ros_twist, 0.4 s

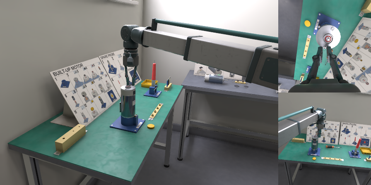R 810 -345 211, 0 0 -100, 92 40 0, 13. Base. Camera 452 498 500, 33 -88 -35, -93 -35 2

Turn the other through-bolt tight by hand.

twist: {linear: {x: 0.001, y: -0.002, z: 0.000}, angular: {x: 0.00, y: 0.00, z: 0.05}}
gripper: {position: 0.008}
cmd_vel: {linear: {x: 0.000, y: 0.000}, angular: {z: 0.000}}
